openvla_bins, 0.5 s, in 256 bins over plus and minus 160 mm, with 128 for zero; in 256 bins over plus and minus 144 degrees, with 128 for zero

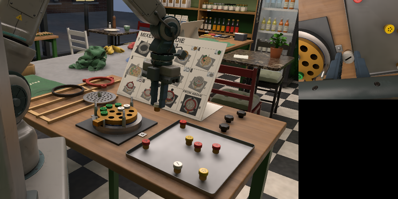R 27 9 869, -8 95 31, 74 27 -62, 22. Base. Camera 437, 3 -93 -36

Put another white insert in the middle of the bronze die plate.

31 104 167 126 144 136 0 128 128 128
